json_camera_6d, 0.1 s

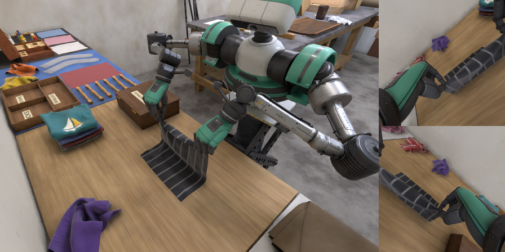R -110 -32 812, 8 80 60, -65 50 -57, 0, tips 15 43 122, 16 56 124, 6 45 63, -10 43 56, -22 42 51. L 47 78 678, -5 72 69, 86 -33 40, 0, tips 16 -43 122, 17 -55 124, 7 -45 63, -10 -43 56, -22 -42 51. Base. Camera 641, 0 -78 -63
{"right": {"position": [-0.110, -0.032, 0.812], "rotation": [0.757, 0.342, -0.557, -0.649, 0.499, -0.575], "gripper": 0.000, "thumb": [0.015, 0.043, 0.122], "index": [0.016, 0.056, 0.124], "middle": [0.006, 0.045, 0.063], "ring": [-0.010, 0.043, 0.056], "little": [-0.022, 0.042, 0.051]}, "left": {"position": [0.047, 0.078, 0.678], "rotation": [-0.513, -0.611, 0.602, 0.857, -0.327, 0.398], "gripper": 0.000, "thumb": [0.016, -0.043, 0.122], "index": [0.017, -0.055, 0.124], "middle": [0.007, -0.045, 0.063], "ring": [-0.010, -0.043, 0.056], "little": [-0.022, -0.042, 0.051]}, "base": [0.000, 0.000, 0.000]}

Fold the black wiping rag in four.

{"right": {"position": [-0.098, -0.025, 0.831], "rotation": [0.754, 0.342, -0.561, -0.648, 0.532, -0.545], "gripper": 0.000, "thumb": [0.022, 0.079, 0.098], "index": [0.026, 0.016, 0.098], "middle": [0.006, 0.045, 0.063], "ring": [-0.010, 0.043, 0.056], "little": [-0.021, 0.041, 0.051]}, "left": {"position": [0.060, 0.086, 0.697], "rotation": [-0.517, -0.615, 0.595, 0.856, -0.364, 0.368], "gripper": 0.000, "thumb": [0.021, -0.079, 0.099], "index": [0.025, -0.019, 0.099], "middle": [0.007, -0.044, 0.063], "ring": [-0.011, -0.044, 0.055], "little": [-0.022, -0.042, 0.051]}, "base": [0.000, 0.000, 0.000]}
